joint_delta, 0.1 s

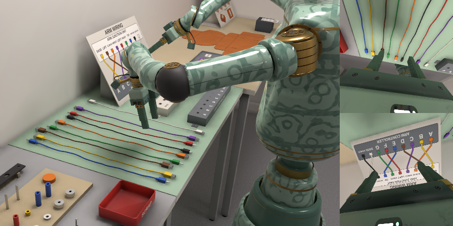R joints 119 39 -133 102 58 -51 105, 635 -236 209, 72 0 -69, 0 100 -1, 110. L joints 81 41 -86 92 128 -115 -90, 459 216 118, -27 -1 -96, 1 -100 1, 65. Torso joints 324. Base. Camera 16 1275 729, 30 -84 -45, -93 -37 7

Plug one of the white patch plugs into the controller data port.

R500500500500499501500500 L493435474472555493545495 B500500500
